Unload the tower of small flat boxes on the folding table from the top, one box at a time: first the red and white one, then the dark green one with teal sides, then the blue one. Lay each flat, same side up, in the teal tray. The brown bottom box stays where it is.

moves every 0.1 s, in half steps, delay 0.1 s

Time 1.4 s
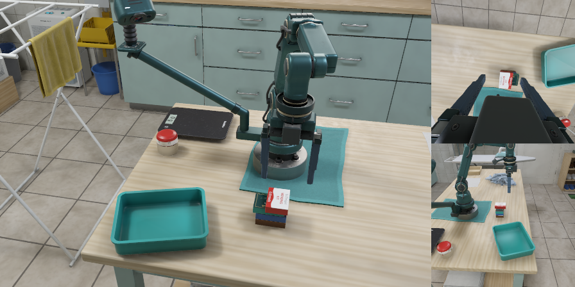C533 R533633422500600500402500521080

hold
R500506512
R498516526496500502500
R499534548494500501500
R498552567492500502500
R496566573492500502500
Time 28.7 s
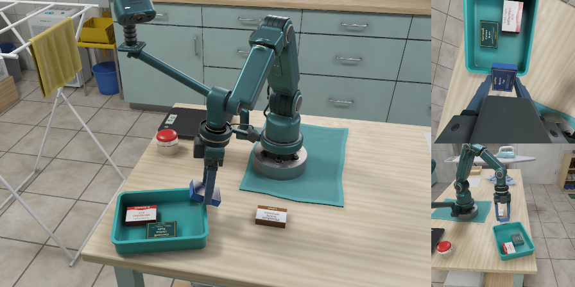C533 R490657438491600499492500600049

R457498505503498451500
R457498505504498452500
R457500505503498460500
R457504505502500467500
R466510505502500478500
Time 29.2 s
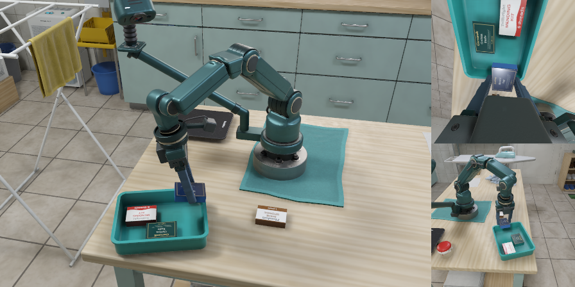C533 R482656439524597502491500600049

R477516504
R488514502
hold
hold
hold
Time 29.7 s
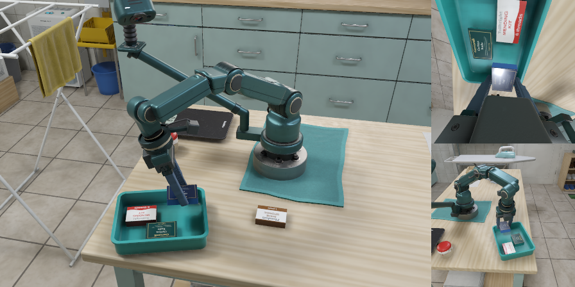C533 R478659439531595503491500600049

hold
R502518499
R504536498
R504554498
R503560501
R500556500
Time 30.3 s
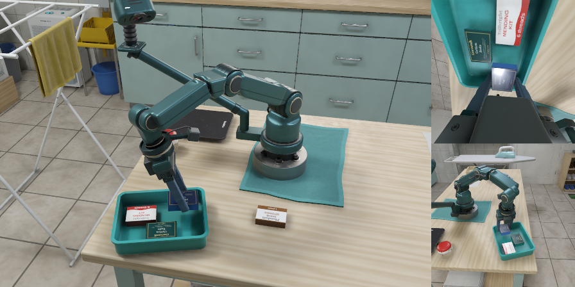C533 R479664439530595503491500600049

R500548500500500500500
R500538500
R500528500
hold
R500508500500500500510
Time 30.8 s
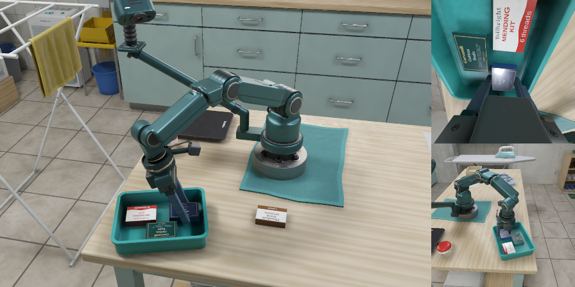C533 R479673439531595503491500600049

R500502500500500500507
hold
hold
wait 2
R500482500
R500460500
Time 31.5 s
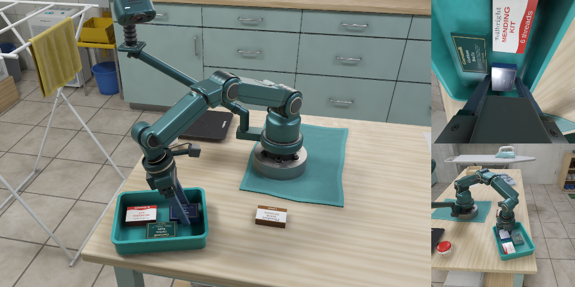C533 R479673439531595503491500600056

R500428500
R501402502499500503500
R507382505498500513500
R517372514497500524500
R529380523498500533500
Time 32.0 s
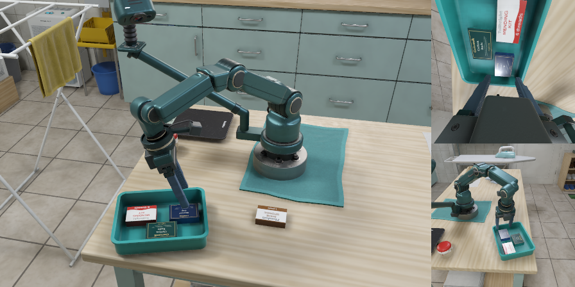C533 R479657440527596502491500600056

R538394532498500538524
R540422531498500538500
R533446527498500533500
R521472518
hold
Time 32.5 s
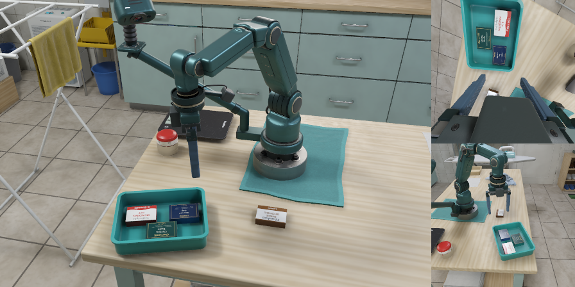C533 R485639445503600500492500600080

R505496504
hold
R501500502500500500500
R500500500
hold
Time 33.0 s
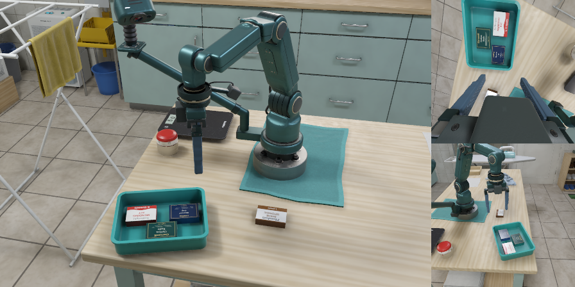C533 R486638446500600500491500600080

hold
hold
hold
hold
hold
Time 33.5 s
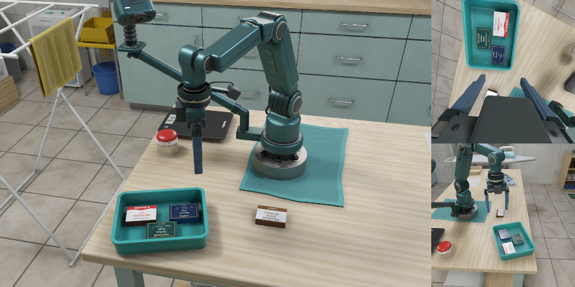C533 R486638446500600500491500600080

done
